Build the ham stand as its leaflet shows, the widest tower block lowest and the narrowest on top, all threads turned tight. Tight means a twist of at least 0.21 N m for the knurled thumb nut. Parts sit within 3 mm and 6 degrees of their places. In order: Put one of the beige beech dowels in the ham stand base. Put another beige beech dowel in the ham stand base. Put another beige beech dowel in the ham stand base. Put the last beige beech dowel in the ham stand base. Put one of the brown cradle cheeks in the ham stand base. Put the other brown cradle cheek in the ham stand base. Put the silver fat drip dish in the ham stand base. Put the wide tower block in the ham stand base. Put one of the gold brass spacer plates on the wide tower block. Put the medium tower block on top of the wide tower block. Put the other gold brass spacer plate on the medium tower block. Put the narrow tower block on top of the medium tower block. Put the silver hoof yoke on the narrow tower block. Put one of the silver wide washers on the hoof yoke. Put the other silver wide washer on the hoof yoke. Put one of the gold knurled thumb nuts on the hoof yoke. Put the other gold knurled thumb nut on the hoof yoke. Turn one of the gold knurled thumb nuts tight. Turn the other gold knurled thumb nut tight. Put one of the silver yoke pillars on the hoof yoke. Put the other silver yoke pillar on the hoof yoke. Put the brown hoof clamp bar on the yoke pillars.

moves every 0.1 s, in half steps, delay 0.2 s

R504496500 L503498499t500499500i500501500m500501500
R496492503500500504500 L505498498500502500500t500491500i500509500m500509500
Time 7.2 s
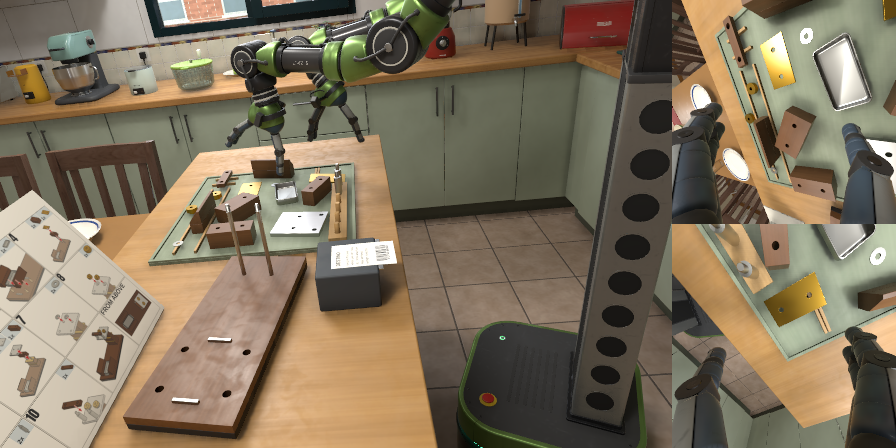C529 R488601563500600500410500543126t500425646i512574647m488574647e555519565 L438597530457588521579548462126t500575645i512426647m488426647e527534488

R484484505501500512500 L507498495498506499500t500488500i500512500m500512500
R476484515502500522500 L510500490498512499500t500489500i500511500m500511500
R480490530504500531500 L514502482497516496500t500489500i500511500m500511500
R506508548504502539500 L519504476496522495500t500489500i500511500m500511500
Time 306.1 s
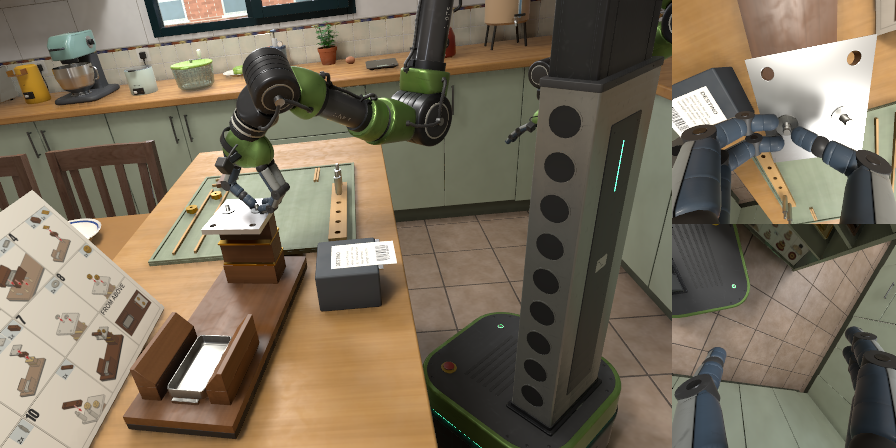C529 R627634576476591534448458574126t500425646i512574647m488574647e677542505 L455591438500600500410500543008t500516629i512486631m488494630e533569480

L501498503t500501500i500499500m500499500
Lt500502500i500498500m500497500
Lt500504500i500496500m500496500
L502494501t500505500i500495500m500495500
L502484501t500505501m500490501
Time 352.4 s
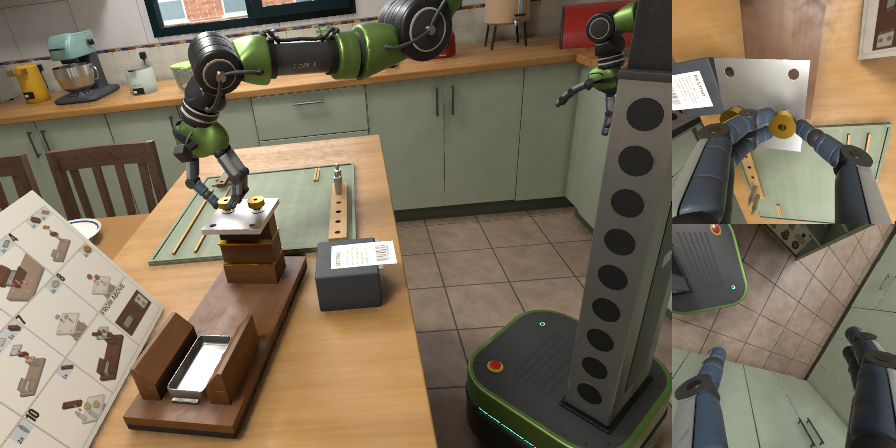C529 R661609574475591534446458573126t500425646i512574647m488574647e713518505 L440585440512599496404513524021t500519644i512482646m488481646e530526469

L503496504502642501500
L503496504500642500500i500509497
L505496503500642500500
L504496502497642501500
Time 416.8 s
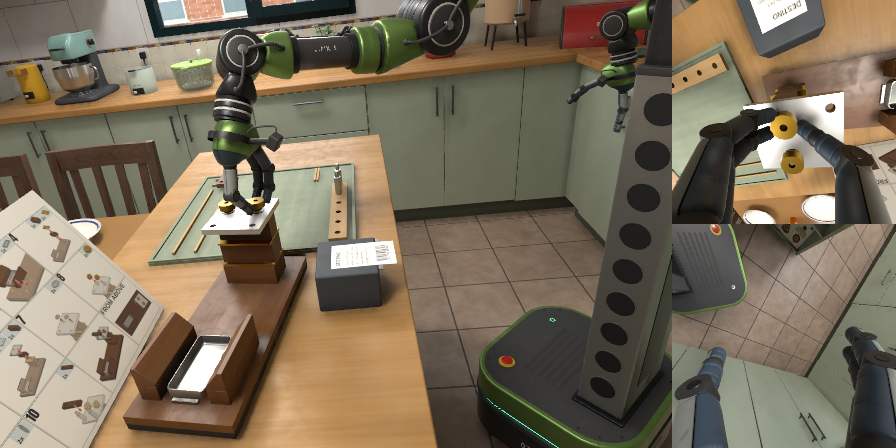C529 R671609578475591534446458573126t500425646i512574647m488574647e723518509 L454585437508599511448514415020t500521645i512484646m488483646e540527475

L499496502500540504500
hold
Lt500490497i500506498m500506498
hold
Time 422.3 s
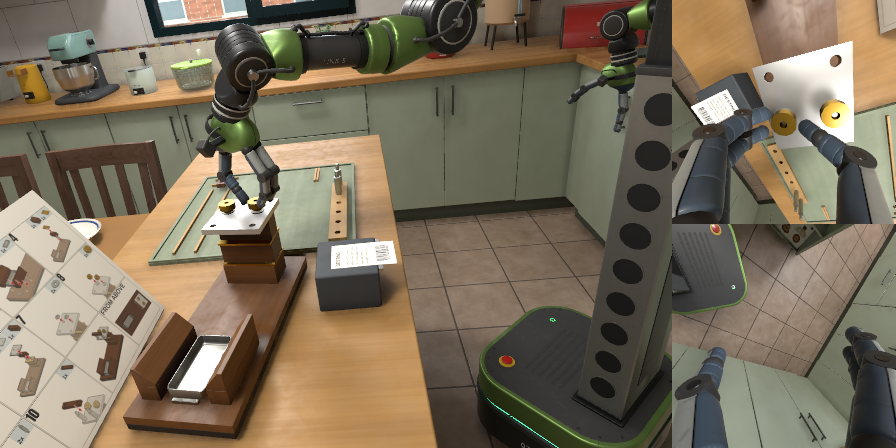C529 R671609579475591534446458573126t500425646i512574647m488574647e723518509 L454584437512599495409513540031t500525645i512477647m488476647e541525469

L500506500499420502500
L500504500499448502500
hold
hold
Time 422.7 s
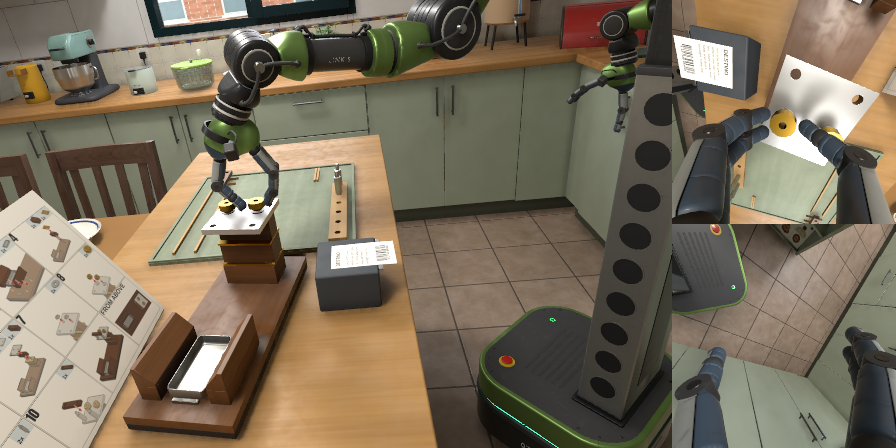C529 R671609579475591534446458573126t500425646i512574647m488574647e723518509 L454585437512599502402512487031t500525645i512477647m488476647e544528472

hold
hold
hold
hold
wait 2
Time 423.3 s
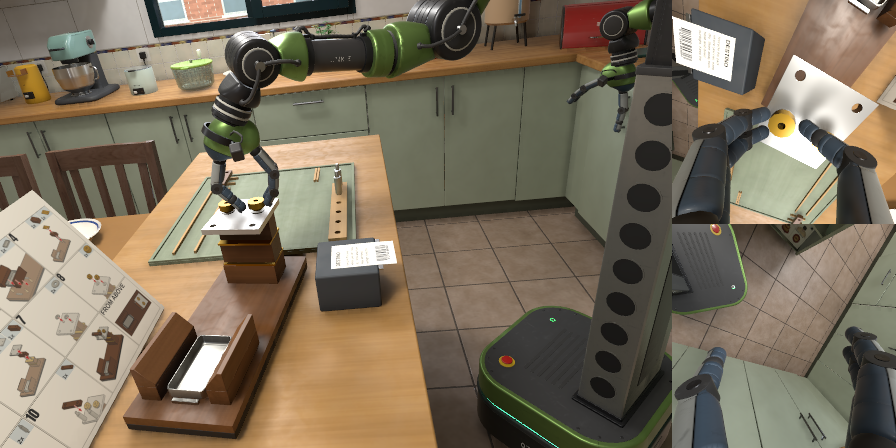C529 R671609579475591534446458573126t500425646i512574647m488574647e723518509 L453585437512599503403512480031t500525645i512477647m488476647e544529473

L504500500
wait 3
Lt500496500i500504500m500504500
L502498501500502500500t500495500i500505500m500505500
L502498501500510500500i500505500
L501496503499524502500t500495500i500504500m500505500
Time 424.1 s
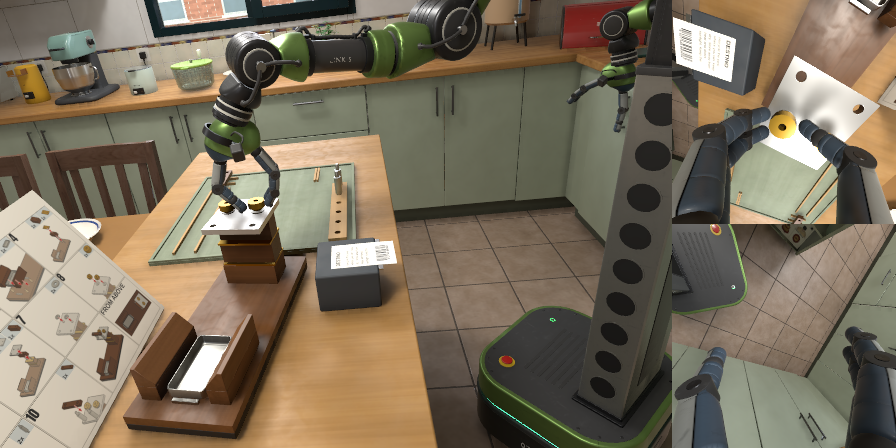C529 R671609579475591534446458573126t500425646i512574647m488574647e723518509 L454585437512599503403512480030t500524645i512477647m488477647e544529473

L501496503499548502500t500492497i500506498m500505498
L503496504500574500500t500484493i500513495m500511496
L503498504498602499500t500479490i500518492m500515494
L503496504500622500500t500481491i500517493m500513495
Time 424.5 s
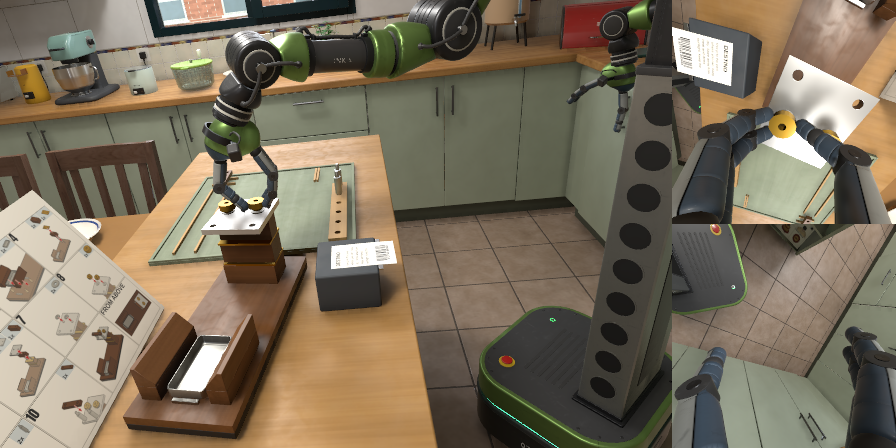C529 R671609579475591534446458573126t500425646i512574647m488574647e723518509 L454585437512599501401512489022t500520646i512480647m488482647e544529472

L503496504500634500500t500480491i500519493m500514495
L503496504502640501500t500479491i500520492m500515494
L504496502502642501500
L504496502502642501500
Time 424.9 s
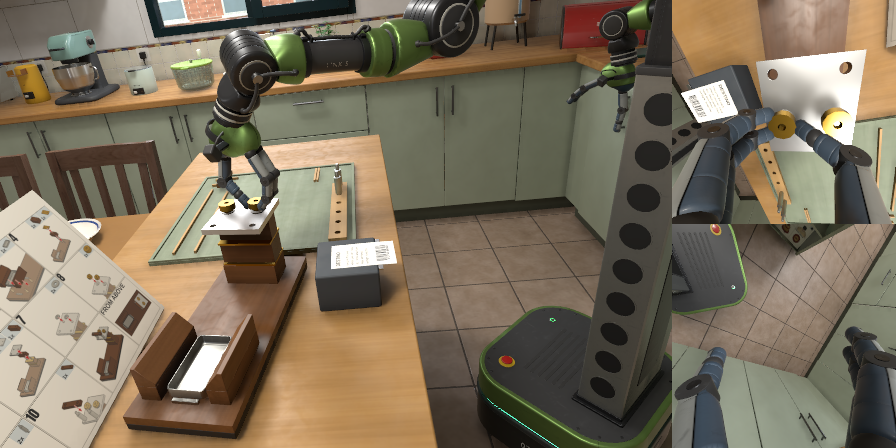C529 R671609579475591534446458573126t500425646i512574647m488574647e723518509 L454586437512599494411513544019t500518644i512481646m488484646e542526470

L504496502502642501500
L504494502503642499500
L504494502503642499500
L504494500503642499500
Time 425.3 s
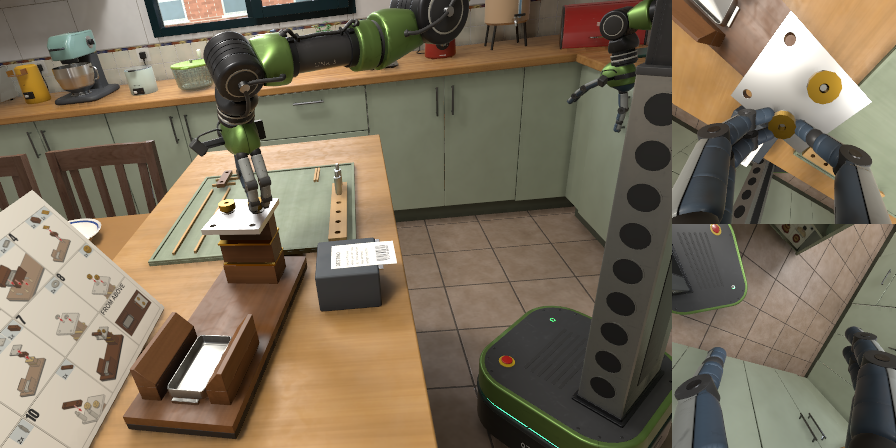C529 R671609579475591534446458573126t500425646i512574647m488574647e723518509 L454586437504599487464513592019t500518644i512481646m488484646e536519466

L504496500501642498500
L503494499501642498500
L503494499501642498500
L503494499501642498500
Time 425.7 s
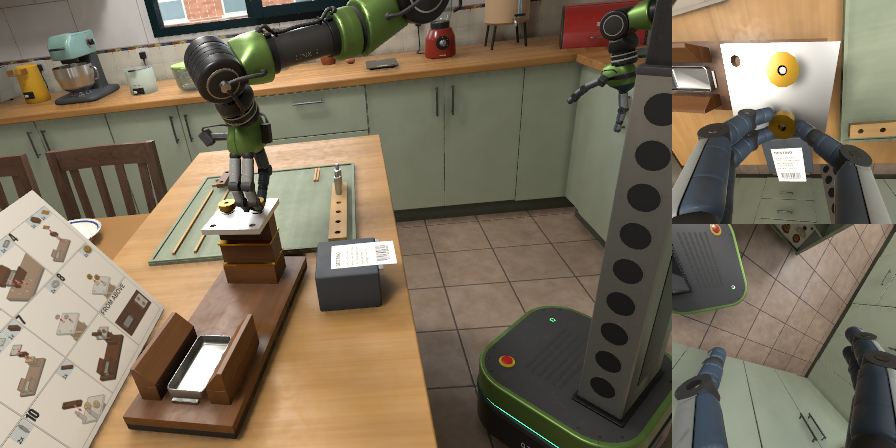C529 R671609579475591534446458573126t500425646i512574647m488574647e723518509 L455586437496599488527513595018t500518644i512481646m488484645e528510463

L503494499499642497500
L502496501498644499500
L500496500498644499500
L500496500498644499500
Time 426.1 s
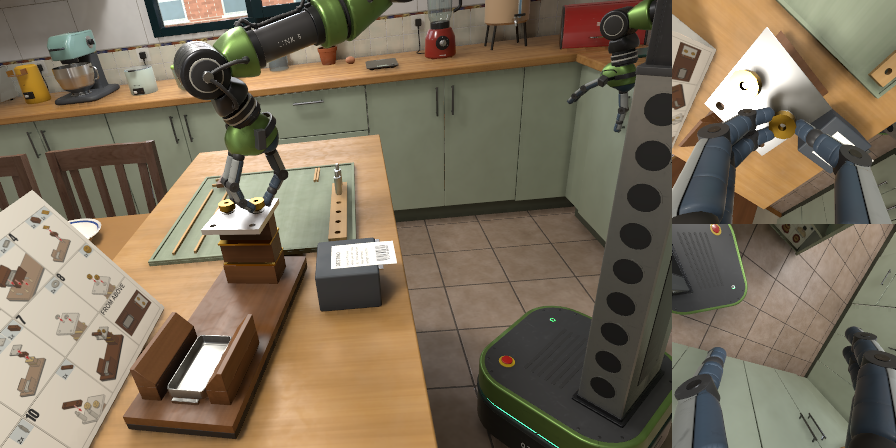C529 R671609578475591534446458573126t500425646i512574647m488574647e723518509 L455586437488599495589513545018t500518644i512481646m488484645e522502464

L500494500496642498500
L500496500496642498500
L500496500496642500500
L499496502497642501500
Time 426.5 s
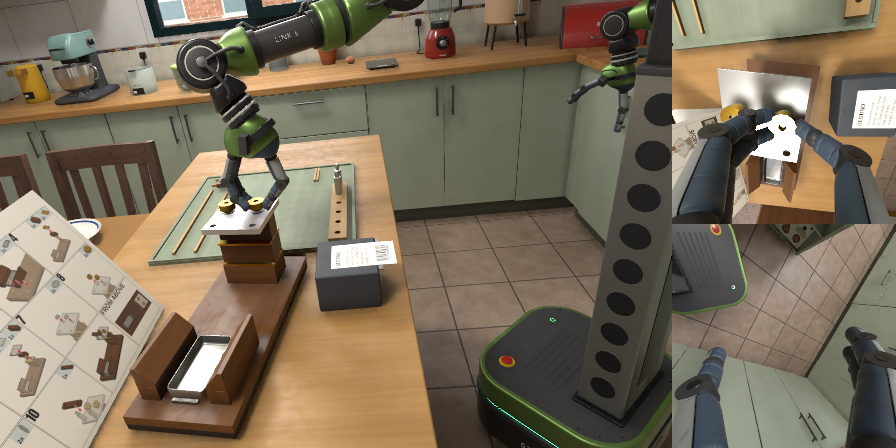C529 R671609578475591534446458573126t500425646i512574647m488574647e723518509 L455586436488599505595513473018t500518644i512481646m488484645e524507468

L499496502497644501500
L499496502497644501500
L499496502497644501500
L499496502496642503500
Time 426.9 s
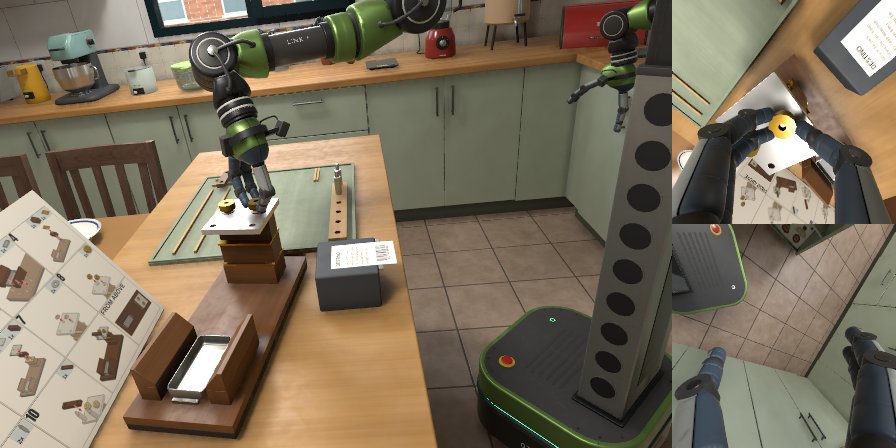C529 R671609578475591534446458573126t500425646i512574647m488574647e723518509 L454586436494599512552513416018t500519644i512481646m488484645e530517473

L500496504496642503500
L500496504496640503500
L500496504498632504500
L501496503498618504500
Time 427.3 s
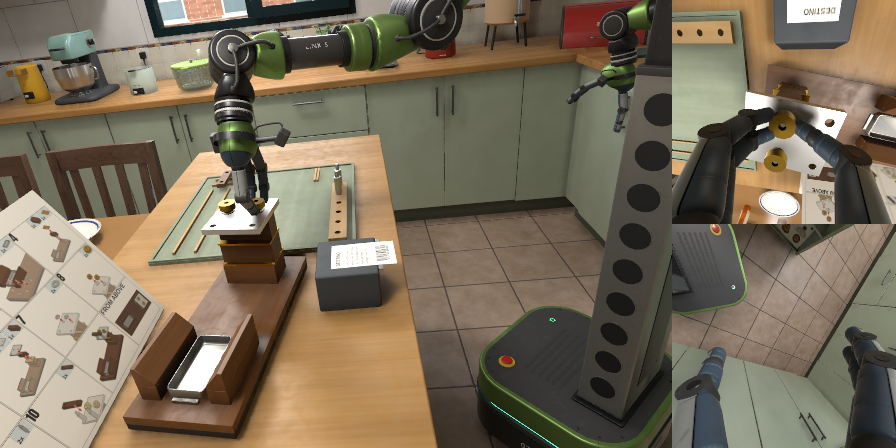C529 R671609578475591534446458573126t500425646i512574647m488574647e723518509 L454586436503599513481513403018t500519644i512481646m488484645e538524475

L501496503498594504500
L501496503498568504500
L502494501499540502500t500479491m500513495
hold
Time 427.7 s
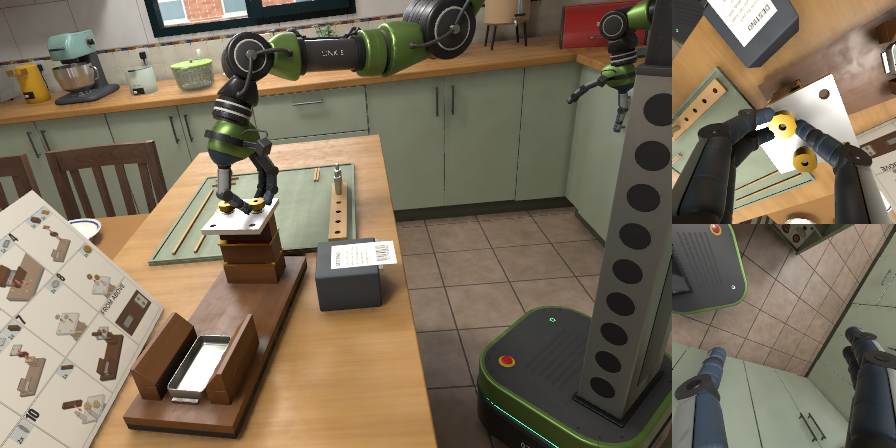C529 R671609578475591534446458573126t500425646i512574647m488574647e723518509 L454586437510599508427513433018t500519644i512482646m488484645e543528475

hold
L502496501
hold
hold
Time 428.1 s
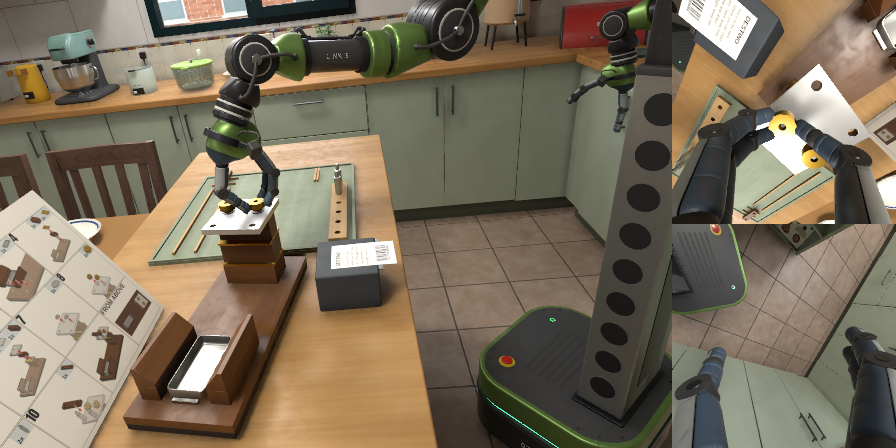C529 R671609579475591534446458573126t500425646i512574647m488574647e723518509 L454586437510599506416512447018t500519644i512481646m488484645e544529474

hold
hold
L502494501
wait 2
L503492499t500490497i500510497m500507498
Lt500501500i500501500m500501500
Lt500501500i500499500m500499500
Lt500502500i500498500m500498500
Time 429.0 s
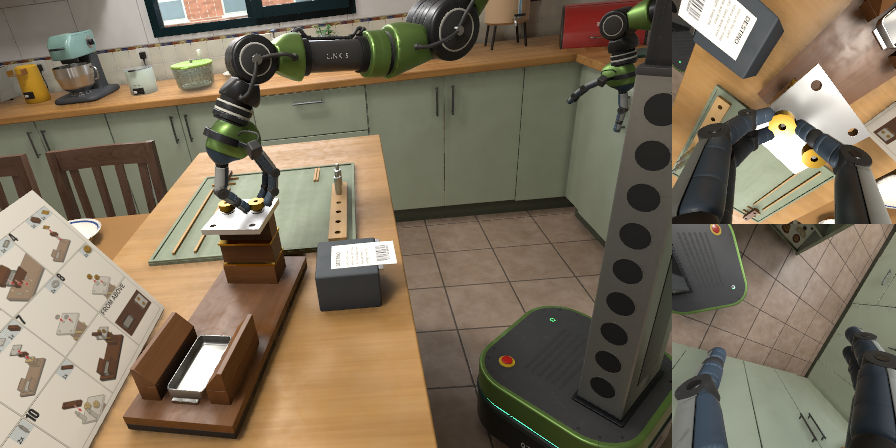C529 R671609579475591534446458573126t500425646i512574647m488574647e723518509 L454586437510599506416512447019t500519645i512481647m488484646e544529474

L503494499500490500500t500502499i500498499m500498499
L503496499500476500500
L503494499500450500500t500501500
L503490499500424500500i500499500m500499500
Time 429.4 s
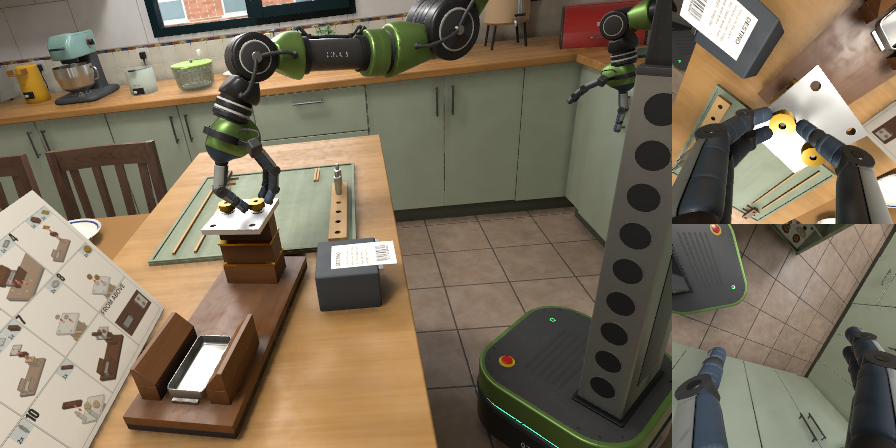C529 R671609579475591534446458573126t500425646i512574647m488574647e723518509 L454585436510599506417512445025t500522644i512478646m488481646e543529474

L504490500500398500500t500499500
L504490500500378500500t500499500
L504492500500368500500
L504494500498362499500
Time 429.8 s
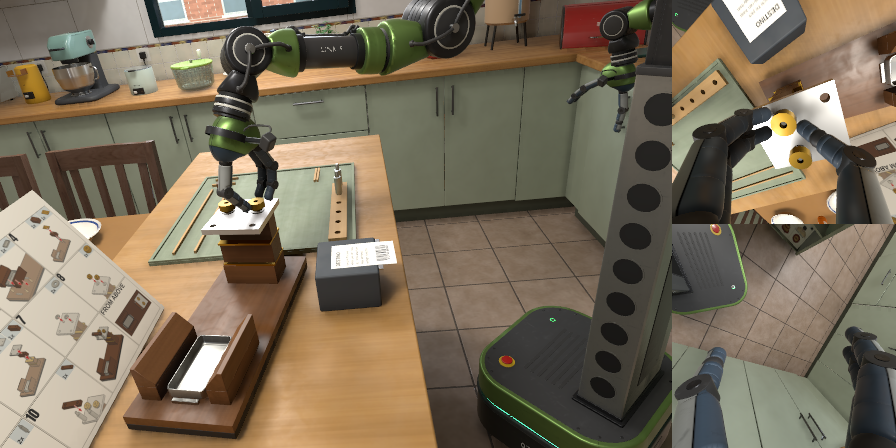C529 R671609579475591534446458573126t500425646i512574647m488574647e723518509 L454584436507599510444513418026t500522644i512478646m488480646e542528475

L503496499497360501500
L504496500498358499500
L506498501498358499500
L505496503498358499500
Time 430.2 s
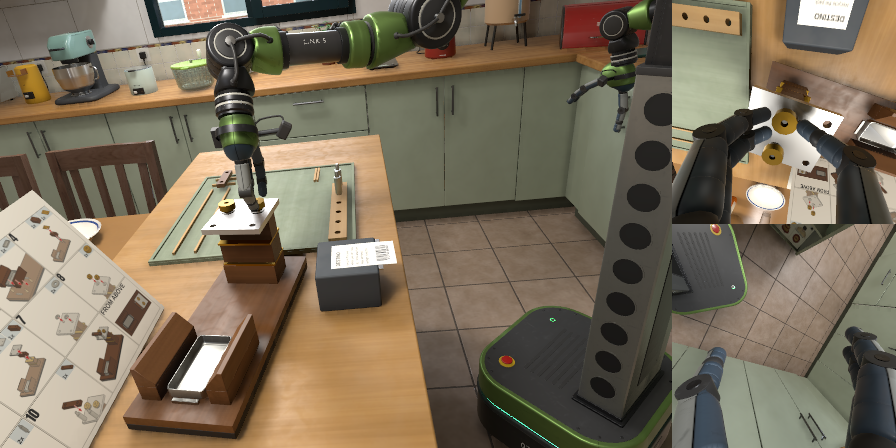C529 R671609578475591534446458573126t500425646i512574647m488574647e723518509 L454584437498599513512513402027t500523645i512478646m488480646e536523475

L506496501498358499500
L505496503499358497500t500498499
L505496503501358498500
L505496503501358498500
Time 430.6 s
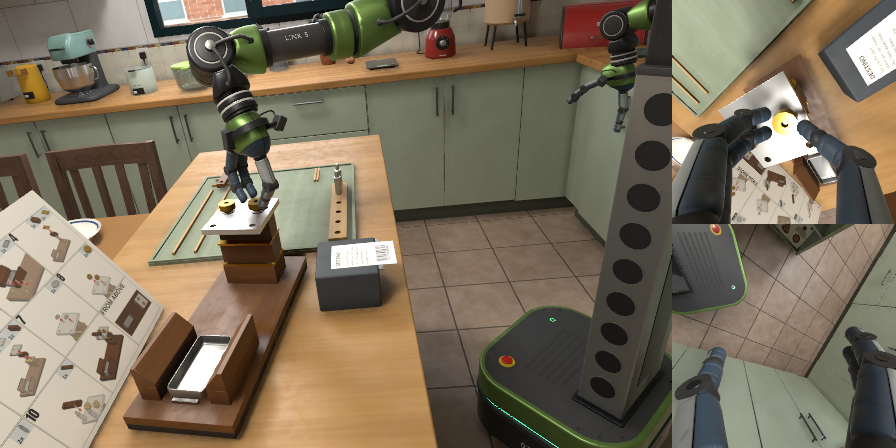C529 R671609578475591534446458573126t500425646i512574647m488574647e723518509 L454584437490599508575513436027t500523645i512478646m488480646e529515472

L505496503501360498500
L504496505501360498500t500498500
L503496504501358498500
L502496505501358498500
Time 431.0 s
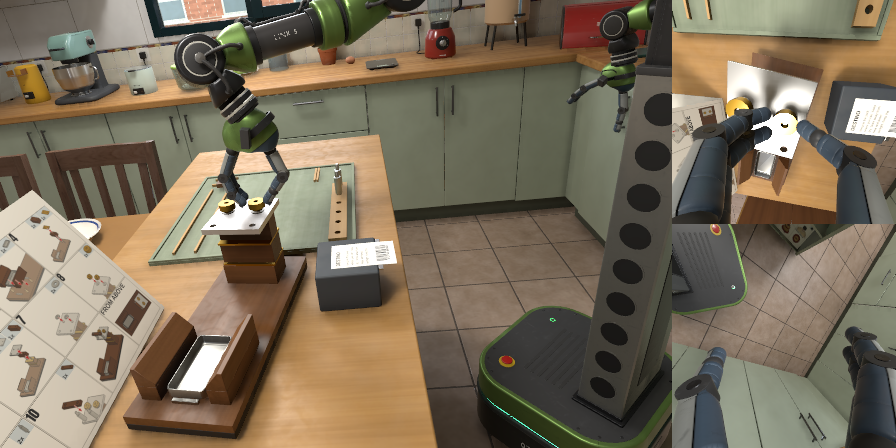C529 R671609578475591534446458573126t500425646i512574647m488574647e723518509 L454584437487599499599513503026t500522644i512478646m488480646e523506467

L502496505501358498500
L503496504503358499500
L501498503502358501500
L501498503502358501500
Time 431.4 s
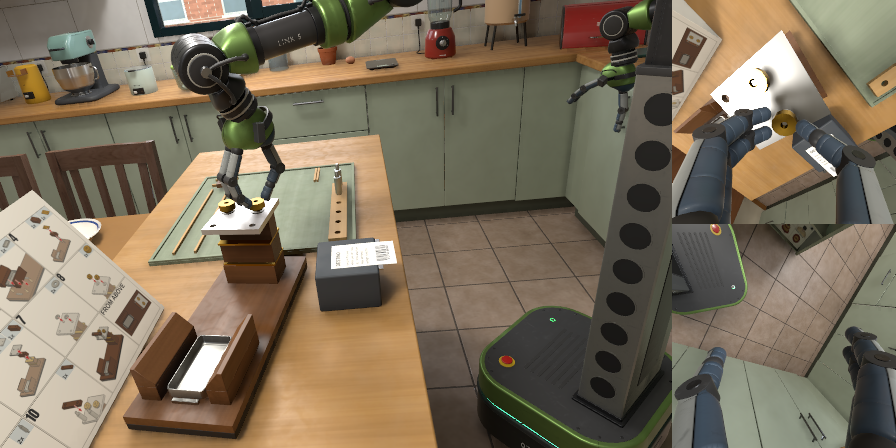C529 R671609579475591534446458573126t500425646i512574647m488574647e723518509 L454584437491599491571513569026t500522644i512478646m488480646e523504464

L501498503502358501500
L501498503502358501500
L501498503502358501500
L500498500502358501500
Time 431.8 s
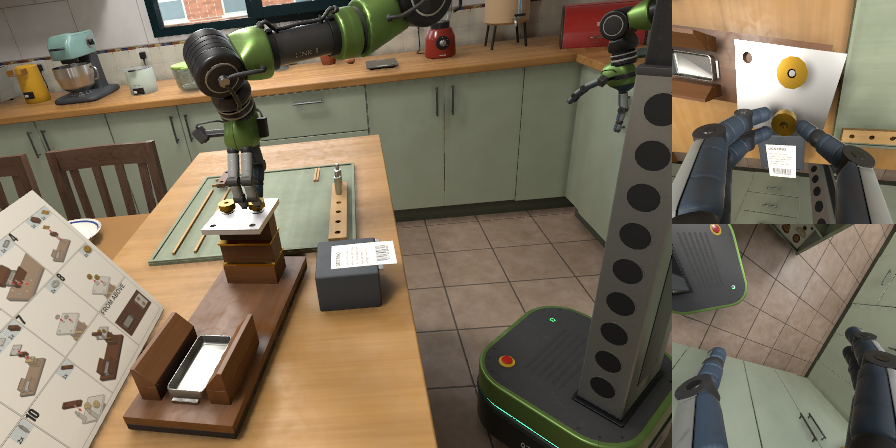C529 R671609579475591534446458573126t500425646i512574647m488574647e723518509 L454583437498599487514513598025t500521644i512478646m488480646e530513464

L500498500502360501500
L500498500501360503500
L500500500501360503500
L500502500501360503500
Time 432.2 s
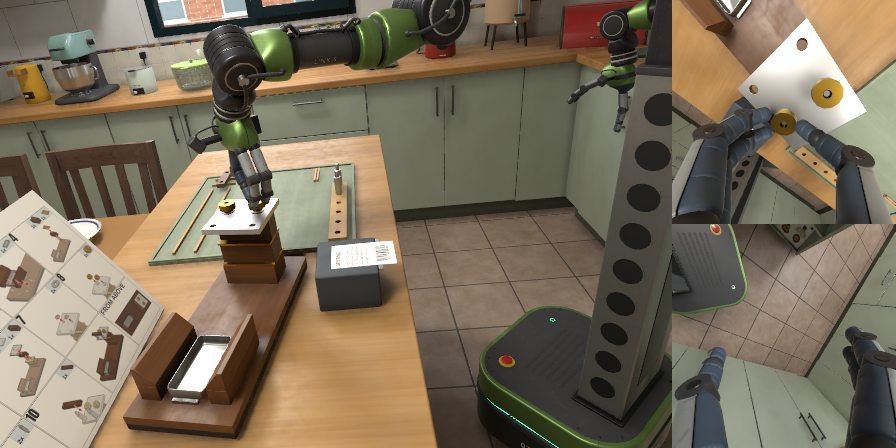C529 R671609579475591534446458573126t500425646i512574647m488574647e723518509 L454583437509599490437513577025t500521644i512478646m488480646e537521466

L500506500501368503500
L500508500498382504500
L500506500498408504500
L502506501499434502500t500500499
